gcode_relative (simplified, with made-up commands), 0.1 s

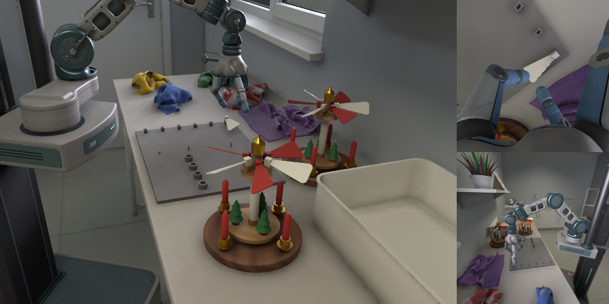R 460 378 112, 0 -4 -100, 84 55 -2, 22, tips 0 -21 157, 124 0 139, 0 20 157, -124 0 138. Base. Camera 683 -854 563, -16 88 -45, 98 19 3

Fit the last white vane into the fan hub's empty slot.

G91 G1 X-4.7 Y11.1 Z-11.6 A0.5 B0.1 C-0.8 S21.3
